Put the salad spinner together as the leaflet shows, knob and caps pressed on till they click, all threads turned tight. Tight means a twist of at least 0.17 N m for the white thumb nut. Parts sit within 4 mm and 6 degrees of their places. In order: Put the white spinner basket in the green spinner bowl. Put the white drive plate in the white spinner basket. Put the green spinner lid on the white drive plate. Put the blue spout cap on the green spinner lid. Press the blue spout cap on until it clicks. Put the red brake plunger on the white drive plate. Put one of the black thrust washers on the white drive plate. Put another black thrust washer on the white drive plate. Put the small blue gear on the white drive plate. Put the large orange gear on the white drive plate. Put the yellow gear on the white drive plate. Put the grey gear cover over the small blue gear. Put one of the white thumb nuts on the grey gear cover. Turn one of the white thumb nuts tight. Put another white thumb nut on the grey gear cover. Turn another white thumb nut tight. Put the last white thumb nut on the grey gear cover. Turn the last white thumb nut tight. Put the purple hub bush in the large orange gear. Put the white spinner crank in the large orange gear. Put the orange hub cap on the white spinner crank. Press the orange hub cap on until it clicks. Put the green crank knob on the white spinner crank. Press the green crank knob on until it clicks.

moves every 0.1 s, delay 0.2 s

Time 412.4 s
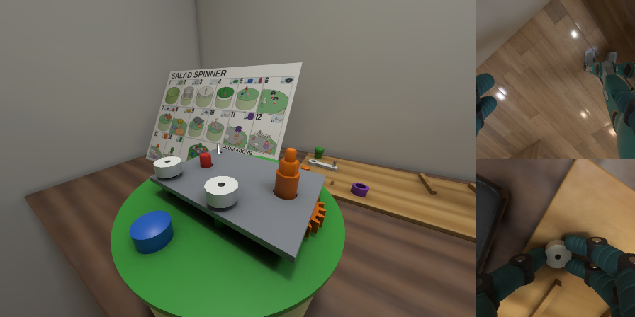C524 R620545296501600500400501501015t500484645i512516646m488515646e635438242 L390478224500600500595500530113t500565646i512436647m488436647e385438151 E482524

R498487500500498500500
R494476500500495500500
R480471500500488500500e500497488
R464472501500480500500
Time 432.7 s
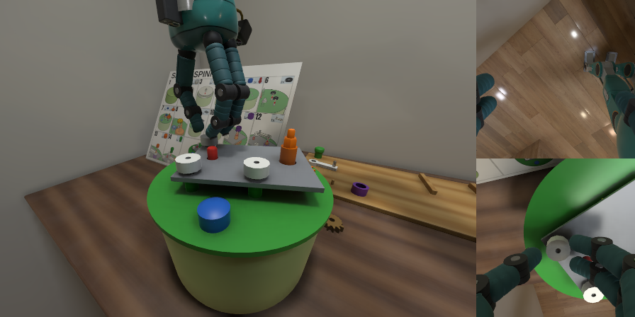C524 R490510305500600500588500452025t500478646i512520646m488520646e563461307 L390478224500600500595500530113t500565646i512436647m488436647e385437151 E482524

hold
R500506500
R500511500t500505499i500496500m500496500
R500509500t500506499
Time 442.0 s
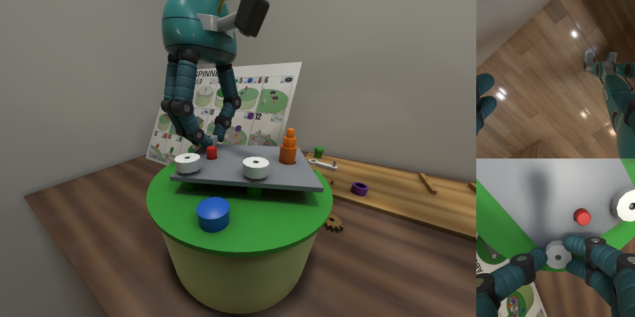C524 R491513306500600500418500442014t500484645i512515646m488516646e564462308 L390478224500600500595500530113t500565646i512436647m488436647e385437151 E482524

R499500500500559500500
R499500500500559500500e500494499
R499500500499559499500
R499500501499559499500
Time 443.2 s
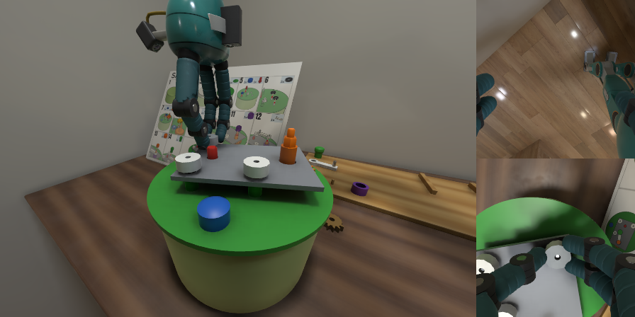C524 R490513305500600500548500588014t500484645i512514646m488515646e564458307 L390478224500600500595500530113t500565646i512436647m488436647e385437151 E482524

R500500501500533499500t500503499i500498499m500498499
R500500500500512500500t500499500i500501500m500501500
Rt500498500i500502500m500502500
Rt500497500i500503500m500503500
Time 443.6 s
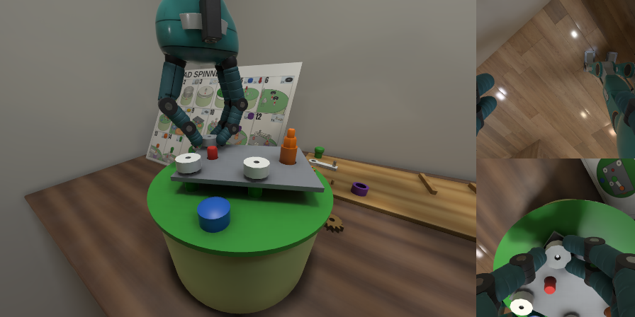C524 R490514305500600500591500542016t500483646i512515646m488517646e564456307 L390478224500600500595500530113t500565646i512436647m488436647e385437151 E482524

Rt500496500i500504500m500504500
Ri500504500
Rm500501500
R500499500
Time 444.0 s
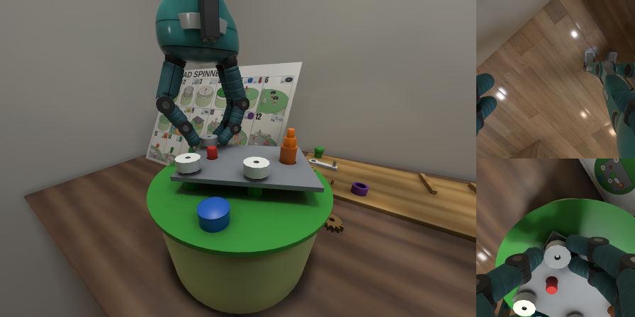C524 R490513305500600500591500542025t500478646i512520646m488521647e564456307 L390478224500600500595500530113t500565646i512436647m488436647e385437151 E482524

R500494500i500501500m500501500
R500488501500496500500
R500491502500475500500
R499497503500453500500
R499500503500444501500
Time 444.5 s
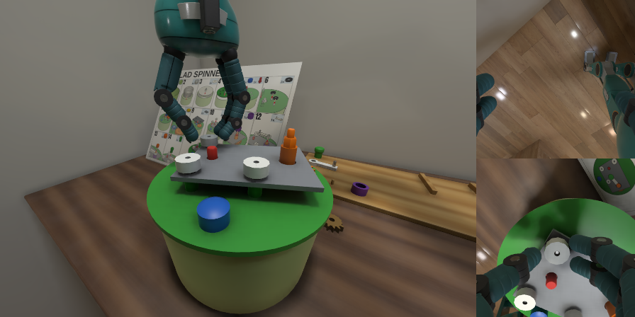C524 R490510306500600500583500556026t500478646i512520646m488521647e564455307 L390478224500600501595500530113t500565646i512436647m488436647e385437151 E482524

R500500501500442501500e501503500
R501500500501441501500
R501499500501441501500
R501501500501442500500
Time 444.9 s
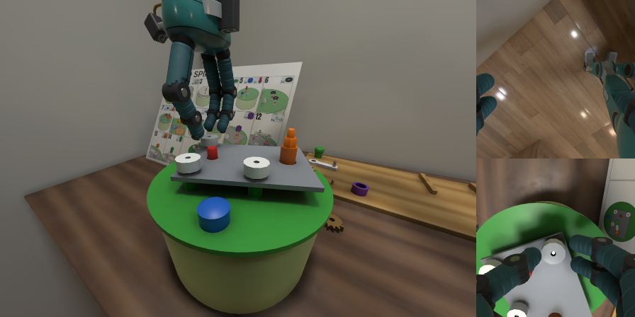C524 R490510306500600500521500598026t500478646i512521646m488521647e564457307 L390478224500600501595500530113t500565646i512436647m488436647e385437151 E482524

R501501500501442500500e500502501
R500500500500441500500
R500499501500441500500
R500499501500441501500
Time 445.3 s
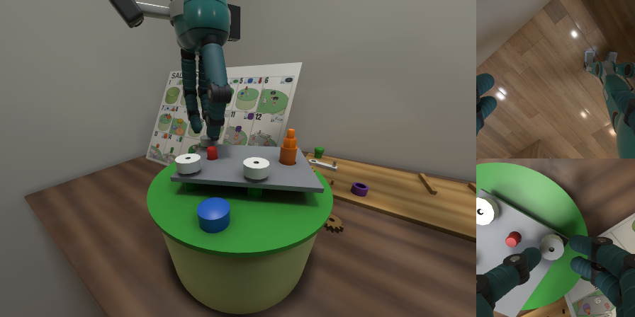C524 R490510306500600500437500578026t500478646i512521646m488521647e564459307 L390478224500600500595500530113t500565646i512436647m488436647e385437151 E482524

R501500501500441500500
R500501501501441500500e500501500
R500501501501442501500
R500500500500442501500
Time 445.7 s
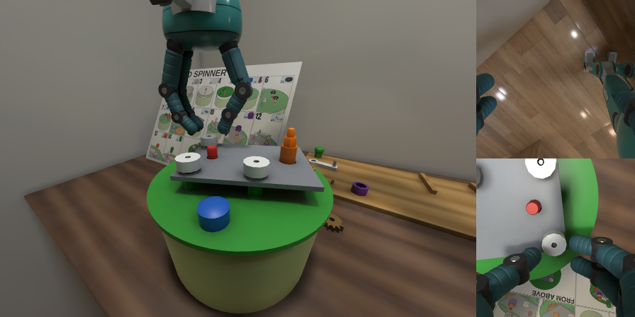C524 R490510307500600500400500499026t500478646i512521646m488521647e564460308 L390477224500600501595500530113t500565646i512436647m488436647e385437151 E482524

R500500500500441500500
R499500501501441500500
R499500500501441501500e499500500
R499500500500441501500
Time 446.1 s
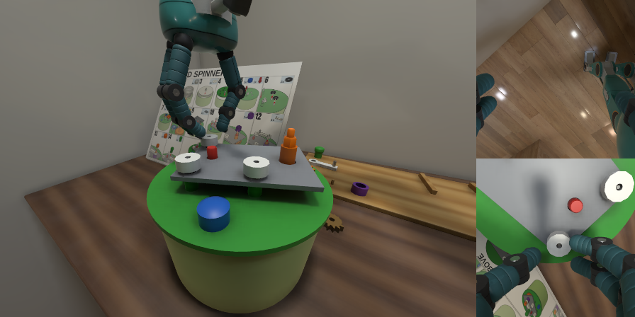C524 R490510307500600500447500415026t500478646i512521646m488521647e563463308 L390477224500600500595500530113t500565646i512436647m488436647e385437151 E482524

R499500500501442500500
R500500499501442500500
R500500497501441500500
R500500497500441501500e500500500
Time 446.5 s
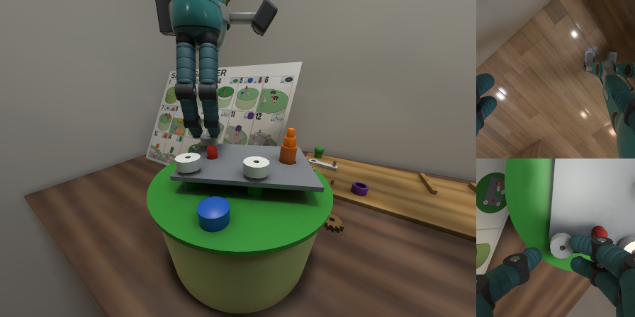C524 R490510307500600500522500402026t500478646i512521646m488521647e563463308 L390477224500600500595500530113t500565646i512436647m488436647e385437151 E482524

R500500497500445501500
R500499498501466500500
R500500499
hold
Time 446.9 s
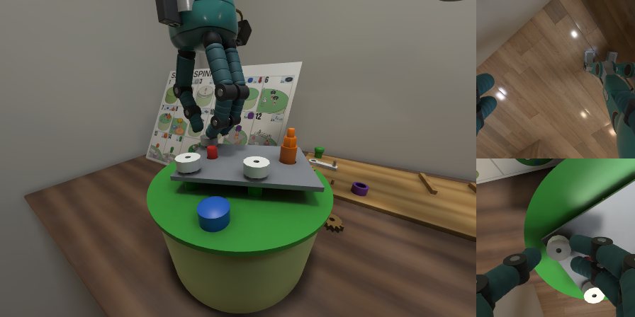C524 R490510306500600500588500452026t500478646i512521646m488521647e563464308 L390477224500600500595500530113t500565646i512436647m488436647e385437151 E482524

hold
R500507500
R501513500t500505500i500496500m500496500
R501510500t500506500m500495500
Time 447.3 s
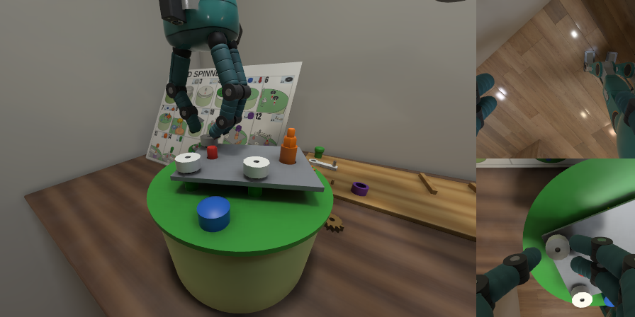C524 R490511306500600500588500453026t500478646i512521646m488521647e563464308 L390477224500600501595500530113t500565646i512436647m488436647e385437151 E482524

R500503500t500506500i500496500m500495500
Rt500501500i500496500m500495500
Rt500505498i500498499m500498499
Rt500512495i500493497m500493497
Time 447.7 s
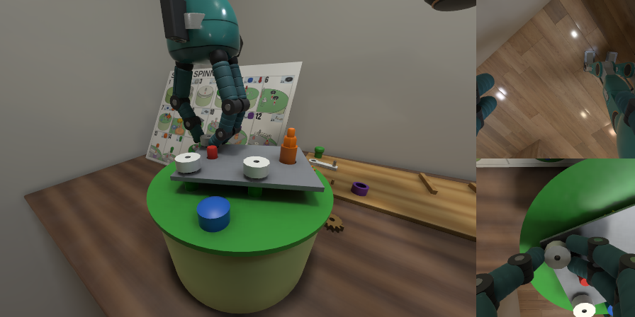C524 R490514306500600500588500453018t500482646i512517647m488517647e563466308 L390477224500600500595500530113t500565646i512436647m488436647e385437151 E482524

R500500500499504500500t500518492i500488495m500488495
R500500500499524500500t500518492
R501500500500546500500t500518492i500488496m500488495
R501499500500557500500
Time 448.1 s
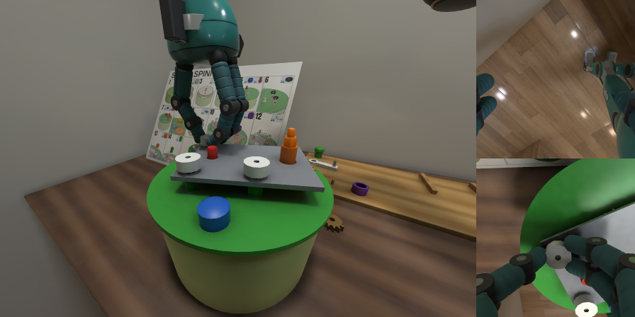C524 R490514306500600500573500432014t500484645i512515646m488516646e563466308 L390477224500600500595500530113t500565646i512436647m488436647e385437151 E482524

R501499500499559499500e501496499
R501500500499559499500
R501500500500558499500
R501500499500558500500i500488495
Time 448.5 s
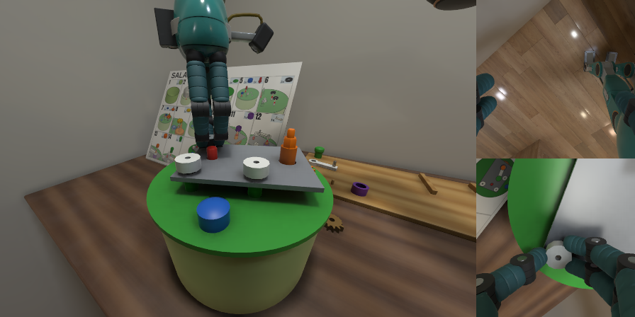C524 R490514306500600500504500400014t500485645i512515646m488516646e564465307 L390478224500600501595500530113t500565646i512436647m488436647e385438151 E482524

R500499499499559500500
R500499499499559500500e501496500
R500500499500559499500
R500500499500559499500
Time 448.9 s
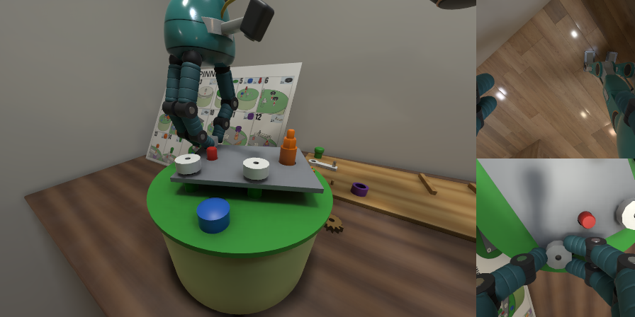C524 R491514306500600500425500434014t500485645i512515646m488515646e564465307 L390478224500600500595500530113t500565646i512436647m488436647e384438151 E482524

R499499500499559500500
R499500500499559500500
R499500500500559499500e500495500
R499500500500559499500
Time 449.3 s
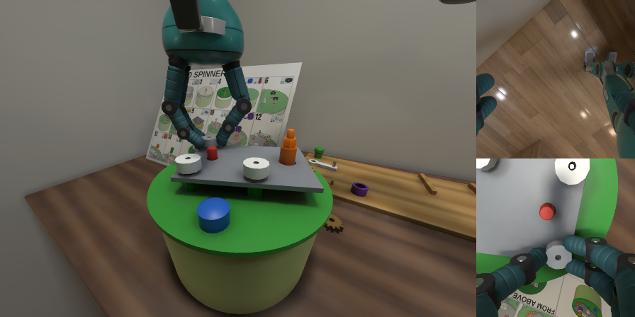C524 R491514305500600500404500528014t500485645i512515646m488515646e564464308 L390478224500600500595500530113t500565646i512436647m488436647e384438151 E482524

R499501501500559500500
R499502501500558500500
R499502501500557500500
R499502501499548499500e500496500
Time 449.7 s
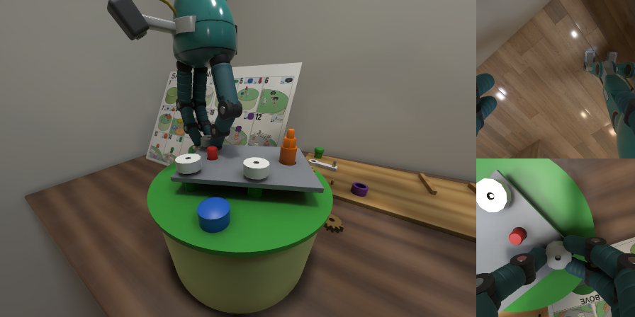C524 R490514305500600500461500592014t500484645i512515645m488515646e564463308 L390478224500600501595500530113t500565646i512436647m488436647e385438151 E482524

R500502501499538499500
R500502501500533500500
R500502501500532500500
R500502502500532499500
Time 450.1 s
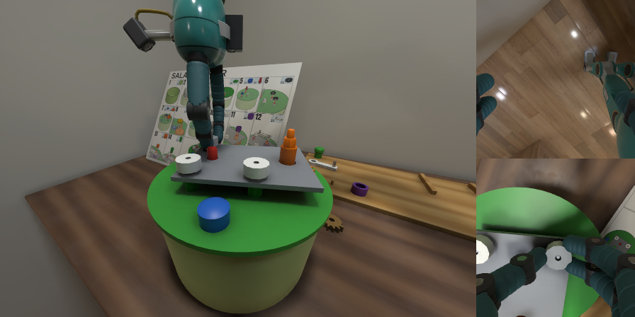C524 R490514305500600500512500599014t500484645i512515645m488516646e564462308 L390478224500600500595500530113t500565646i512436647m488436647e385437151 E482524

R500502501500530499500
R501502501500519500500
R501502501500507500500
hold
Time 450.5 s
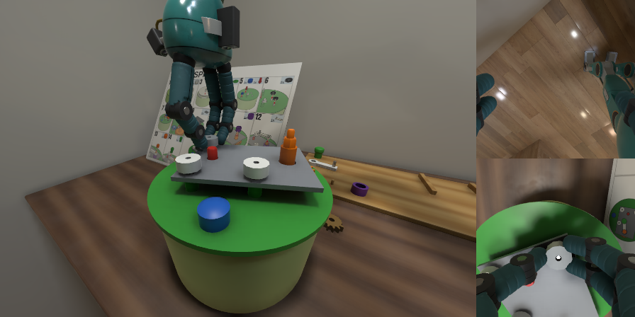C524 R490514305500600500549500587014t500484645i512515645m488516646e564461308 L390478224500600500595500530113t500565646i512436647m488436647e385437151 E482524

hold
R501502501499509499500
R501502501499518499500
R501502501500521500500
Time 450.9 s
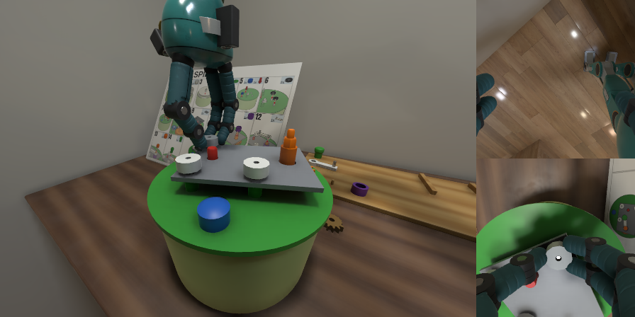C524 R490514305500600500557500582014t500484645i512515645m488516646e564461308 L390478224500600500595500530113t500565646i512436647m488436647e385437151 E482524

R501502501500520500500
R502502501500513499500m500485495
Ri500492497
hold
